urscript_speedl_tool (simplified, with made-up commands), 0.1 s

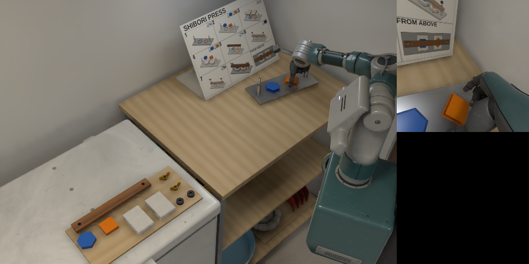R 377 1144 1467, -8 100 2, 30 0 95, 52, tips 15 1 125, 15 93 126, 6 43 74, -10 40 66, -21 39 59. Base. Camera 1179, 0 70 71, 100 0 0

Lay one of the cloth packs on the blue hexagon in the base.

speedl(in_tool([0.034, -0.049, -0.121, -0.06, 0.07, -0.12]), a=5)
rq_move(71)
set_thumb([0.000, -0.016, -0.004])
set_index([0.000, 0.018, -0.005])
set_middle([0.000, 0.000, 0.000])
set_ring([0.000, 0.000, 0.000])
set_little([0.000, 0.000, 0.000])
set_base([0.000, 0.000, 0.00])
